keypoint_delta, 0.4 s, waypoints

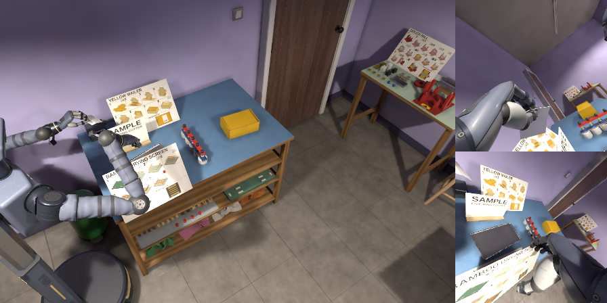R -487 1181 1079, 0 100 0, 36 0 93, 80, tips 15 -1 125, 21 95 126, 4 94 125, -13 95 122, -28 95 107. L -776 1207 1332, 75 47 46, -40 88 -24, 0, tips 15 -41 123, 21 -51 125, 5 -52 124, -12 -50 121, -28 -49 109. Base. Camera 2397, 0 74 67, 100 0 0

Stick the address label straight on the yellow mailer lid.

R500500500502500504499499495t500500500i500500500r500500500l500500500 L502488489510504478514496478t502491497i499506498m500504498r500500500l500500500 B500500500
